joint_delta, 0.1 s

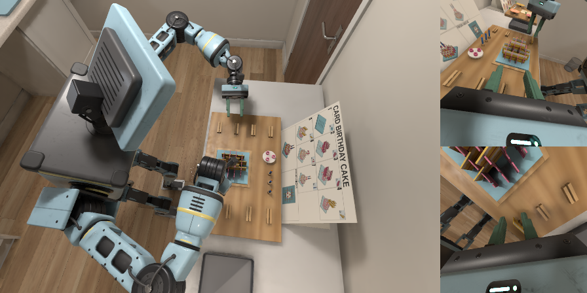R joints 132 29 -97 111 -78 86 20, 443 -90 110, 1 0 -100, 87 -49 1, 32. L joints -48 109 66 106 -18 49 -86, 485 224 140, 10 -92 -38, -99 -11 -1, 44. Torso joints 397. Base. Camera 501 -273 898, -7 41 -91, 99 12 -3

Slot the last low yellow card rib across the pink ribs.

R493538503533492508407504 L500500500500500500501500
